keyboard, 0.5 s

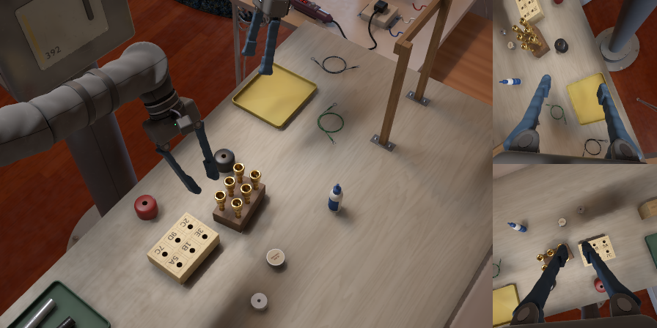R -124 946 643, 34 87 -37, -73 0 -68, 31. L -12 977 1004, -23 88 -41, -35 32 88, 100. Camera 1161, -3 81 58, 100 4 0

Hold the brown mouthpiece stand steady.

R> d55 f45 k9 e6 l7 L> f34 s40 k3 q17 j11
